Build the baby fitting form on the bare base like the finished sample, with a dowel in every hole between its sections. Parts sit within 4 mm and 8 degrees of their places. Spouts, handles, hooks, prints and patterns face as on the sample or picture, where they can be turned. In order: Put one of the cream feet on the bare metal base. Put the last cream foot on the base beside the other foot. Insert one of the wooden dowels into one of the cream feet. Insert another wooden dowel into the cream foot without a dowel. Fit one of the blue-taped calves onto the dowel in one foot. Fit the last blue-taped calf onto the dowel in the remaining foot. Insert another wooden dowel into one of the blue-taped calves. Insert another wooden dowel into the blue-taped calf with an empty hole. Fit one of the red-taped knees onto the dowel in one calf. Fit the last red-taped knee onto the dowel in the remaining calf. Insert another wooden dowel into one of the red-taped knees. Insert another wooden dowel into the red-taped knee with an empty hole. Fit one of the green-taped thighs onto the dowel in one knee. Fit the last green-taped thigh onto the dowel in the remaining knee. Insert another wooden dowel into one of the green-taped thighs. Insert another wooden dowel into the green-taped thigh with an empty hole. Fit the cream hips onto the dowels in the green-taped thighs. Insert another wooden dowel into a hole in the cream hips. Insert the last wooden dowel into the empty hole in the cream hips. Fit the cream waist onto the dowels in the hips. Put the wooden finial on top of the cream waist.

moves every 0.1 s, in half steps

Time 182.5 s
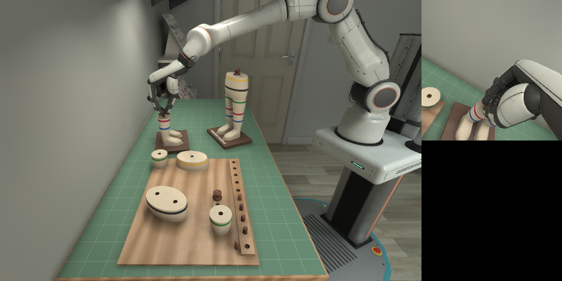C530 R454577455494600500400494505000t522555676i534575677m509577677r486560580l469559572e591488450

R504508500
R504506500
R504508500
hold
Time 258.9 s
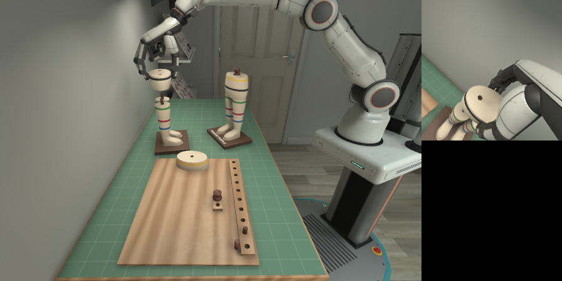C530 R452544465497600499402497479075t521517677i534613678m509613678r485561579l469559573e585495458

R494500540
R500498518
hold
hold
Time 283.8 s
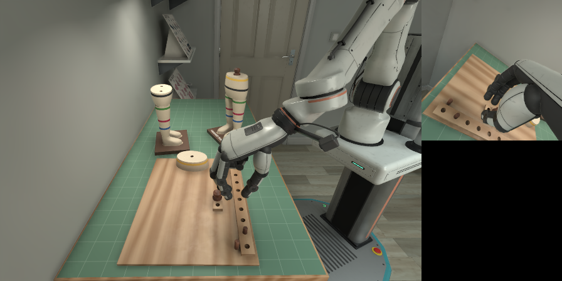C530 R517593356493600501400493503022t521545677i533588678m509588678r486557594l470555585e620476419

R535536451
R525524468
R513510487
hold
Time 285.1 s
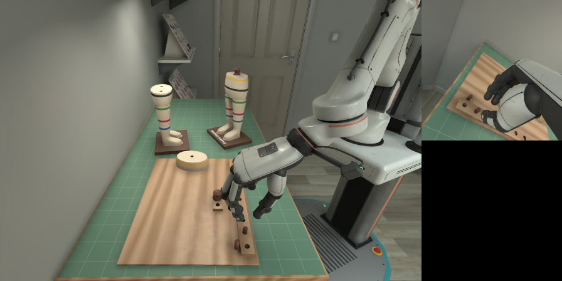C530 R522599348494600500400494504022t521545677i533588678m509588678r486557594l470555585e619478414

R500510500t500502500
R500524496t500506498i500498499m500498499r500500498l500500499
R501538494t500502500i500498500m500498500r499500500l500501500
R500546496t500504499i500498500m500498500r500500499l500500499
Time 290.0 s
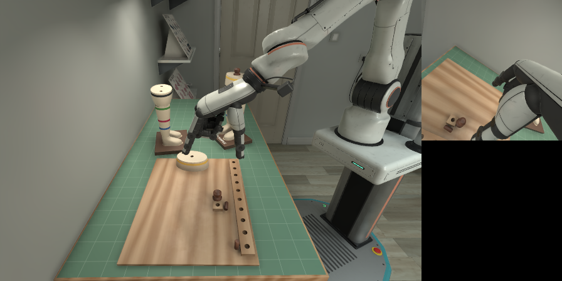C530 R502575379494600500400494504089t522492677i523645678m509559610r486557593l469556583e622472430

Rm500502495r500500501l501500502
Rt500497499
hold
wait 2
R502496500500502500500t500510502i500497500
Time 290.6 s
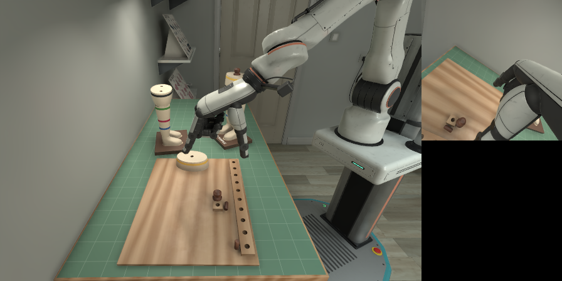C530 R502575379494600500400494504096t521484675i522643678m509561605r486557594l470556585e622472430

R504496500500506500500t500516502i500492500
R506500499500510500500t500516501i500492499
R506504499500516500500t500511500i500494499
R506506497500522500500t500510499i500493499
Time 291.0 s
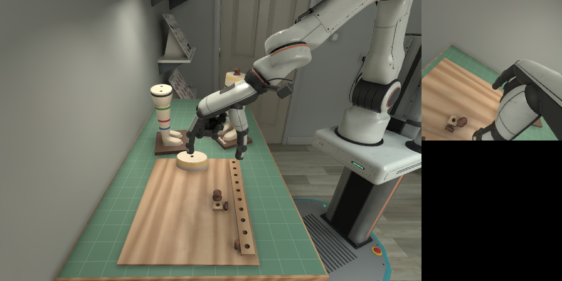C530 R503576379494600501401494512073t522502677i522632678m509561605r486557594l470556585e622473429

R507510495500524498500t500511500i500489500
R508514497500528498500t500512500i500489500
R508516497498532498500t500511500i500488500
R509516495500532498500t500510496i500488495
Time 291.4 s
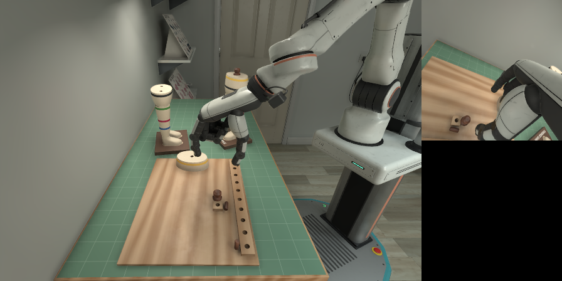C530 R504579378495600501406495533053t522516677i522619678m509561605r486557594l470556585e619475425

R509520495500534498500t500509492i500488490
R509522495500534500500t500509485i501488482
R509524495500532500500t501507485i502489483
R511526493500532498500t500503492i501491489
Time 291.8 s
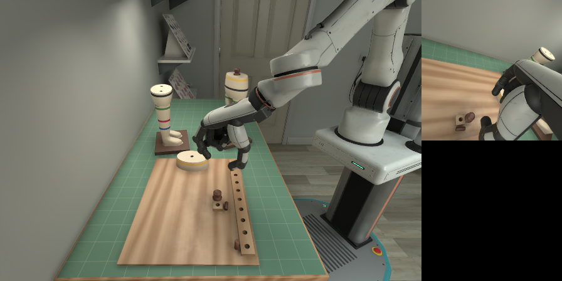C530 R506584376496600502417496556032t522528662i523601660m509561605r486557594l470556585e614479418

R510528495500534498500t501506492i500497496
R509526495500532498500i500498500
R509526495498532498500i500499500
R509526495498532498500
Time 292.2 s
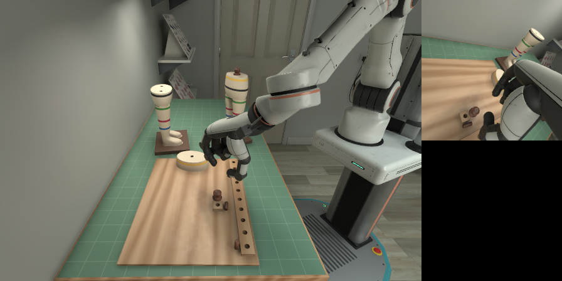C530 R508590374497600502434497575024t523534655i524597657m509561605r486557594l470556585e608485412

R510528495498534498500t501502500
R510528495500534498500
R510526495500532498500
R509526495498532500500
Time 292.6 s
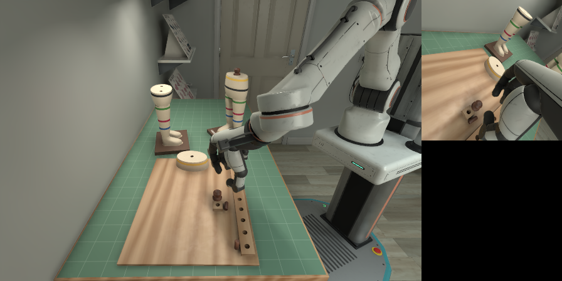C530 R510596373499600502456498590022t524536655i524597657m509561605r486557594l470556585e603492406

R509524495498534500500
R508522497498532498500
R510520497498532498500
R508518497498532500500
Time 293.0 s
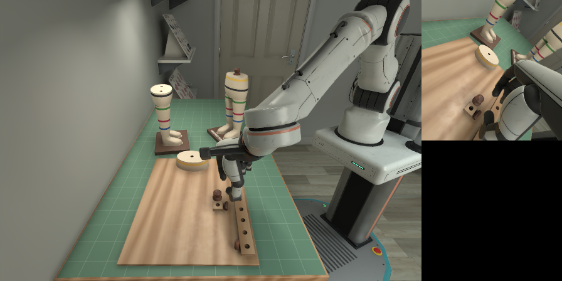C530 R512601371499600501480499598022t524536655i524597657m509561605r486557594l470556585e597499401

R506516497498532500500
R506514499498528498500
R506510501498524498500
R504508500498520500500
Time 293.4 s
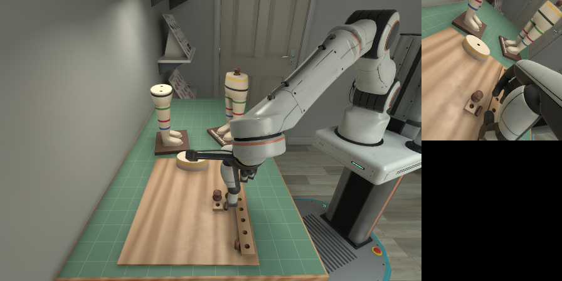C530 R513605370500600500503500600022t524536655i524597657m509561605r486557594l470556585e593506398

R504506500498516500500
R504504500500510500500
R504504500500504500500
hold
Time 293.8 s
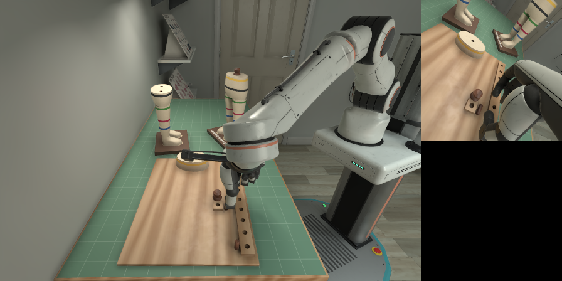C530 R513606369500600500511500599022t524536655i524597657m509561605r486557594l470556585e591509397

hold
hold
R498508502
R496522502500502500500
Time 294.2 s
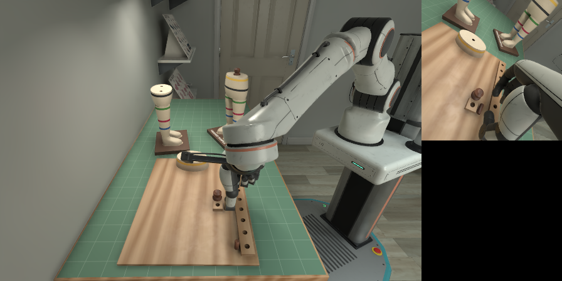C530 R513608369500600500511500599022t524536655i524597657m509561605r486557594l470556585e591509397

R498536502
R500542502498502500500
R500538502498502500500
R500526502
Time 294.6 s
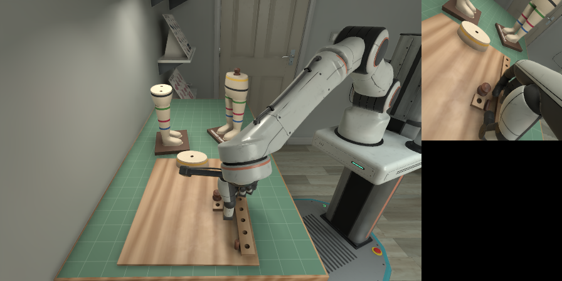C530 R513617369500600500513500599022t524536655i524597657m509561605r486557594l470556585e589514396

R500512502
hold
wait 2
R502498502
R502504502
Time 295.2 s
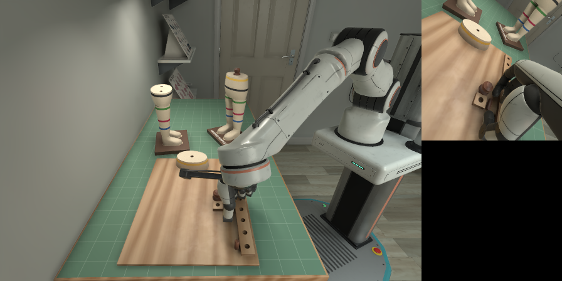C530 R513618369500600500513500599022t524536655i524597657m509561605r486557594l470556585e588514396

R502508502
R500510502
R500508502
R502498502
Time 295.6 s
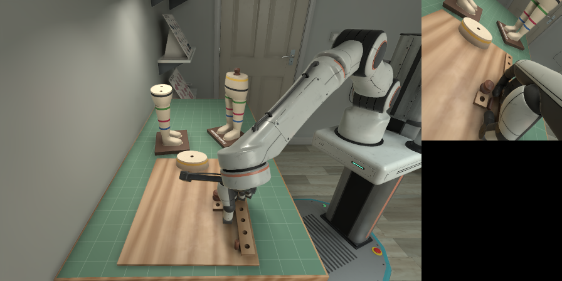C530 R513619369500600500513500599022t524536655i524596656m509561605r486557594l470556585e588515395

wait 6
R500500502
hold
hold
Rt500502500i500498500
Rt500505500i500495500
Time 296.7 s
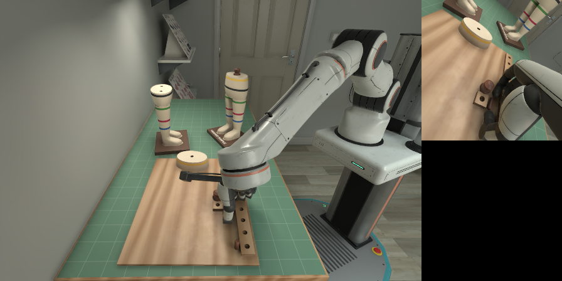C530 R513619369500600500513500599021t524536655i524596656m509561605r486557594l470556585e588515395

hold
Ri500496500
Rt500502500i500496500
Rt500502500i500496501
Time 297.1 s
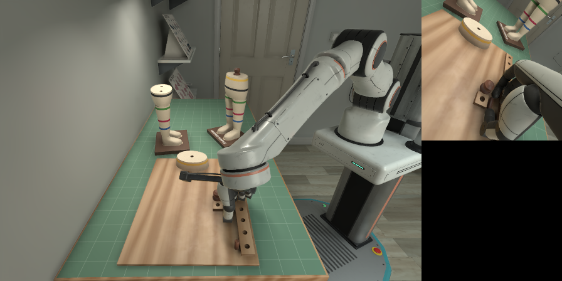C530 R513619369500600500513500599014t524541655i524591656m509561605r486557594l470556585e588515395

Rt500502500i500496501
Rt500503500i500496500
Rt500499500i500499500
Rt500501499i500498499m500501499r500500499l500500499
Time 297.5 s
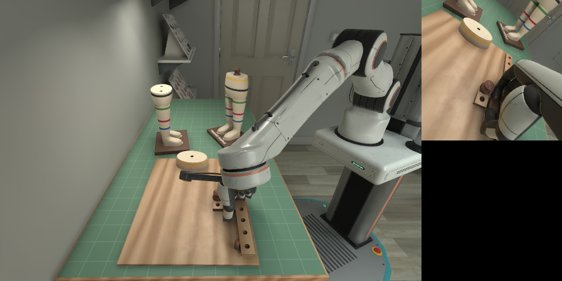C530 R513619369500600500513500599011t524543655i525589657m509561605r486557594l470556585e588515396

Rt501502498i501497498m500500496r500500496l500500496
Rm500500495l501500496
Rt501504499i501496499m500500495r500500496l501501496
R502498502m500500495r500500496l501501496
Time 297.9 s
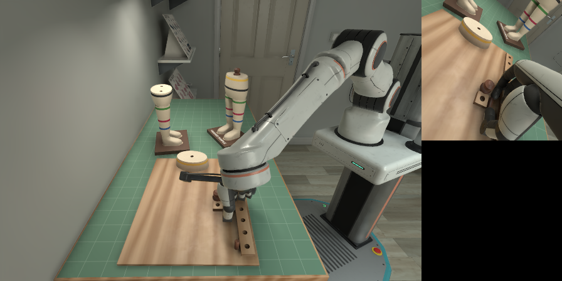C530 R513619369500600500513500599011t525543654i525588656m509562600r486557590l470556581e588515395

Ri500497500m500500496r500500496
R502498502t500503499m500500496r500501496l500501497
R502492502m500500496r500501496l500501497
R504484502
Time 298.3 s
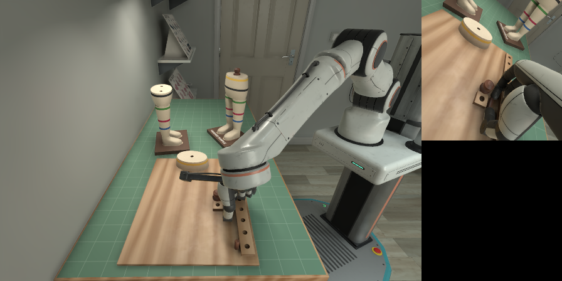C530 R513619369500600500513500599010t525543654i525588657m509562594r486558584l470558576e588515396

R504478502t500504499i501496499m500501497r499501497l500501498
R504478502
R504480502
R504482502i500496498r500502499
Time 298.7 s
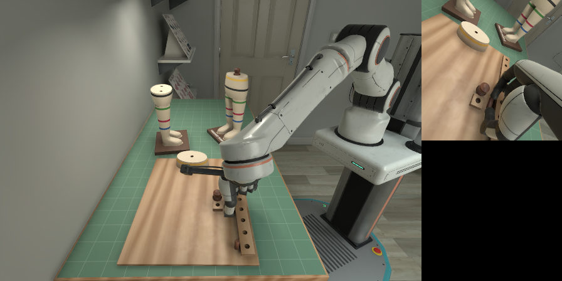C530 R513615369500600500513500599011t525543654i525587657m509563592r486559582l469559574e589512396

hold
hold
R500498502
hold
R502496502
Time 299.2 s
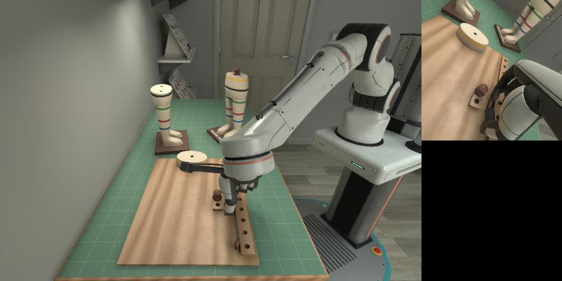C530 R513613369500600500513500599011t525543654i525587656m509563592r486560581l469559574e590512396

R502488502
R502474502
R500454502
R498440500500498500500
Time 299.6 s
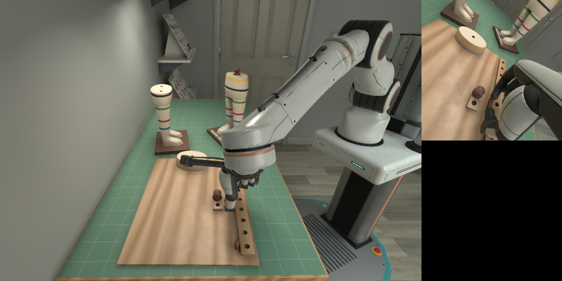C530 R513608369500600500513500599011t525543654i525587656m509563592r486560581l469559574e591510397

R492434495500488500500
R487438491500478500500
R480456482502470500500
R470484475502464500500
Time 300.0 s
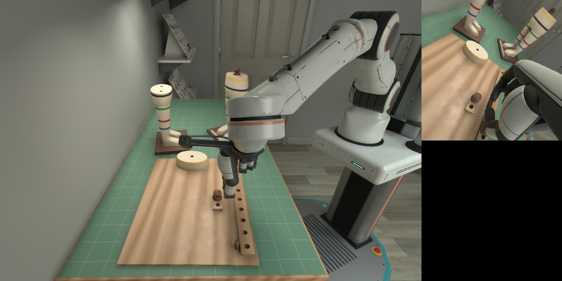C530 R510595366500600500498500600011t525543654i525587656m509563592r486560581l469559574e593506398

R461514466500462500500
R455532462500462502500
R452548457500462502500
R452554457498462502500
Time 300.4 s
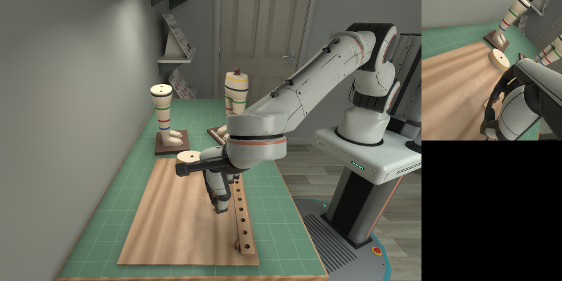C530 R500602358501600501469500595011t525543654i525587656m509563592r486560581l469559574e591513394

R450556457498460504500
R452554457498460504500
R455546460498462504500
R459536464496464504500
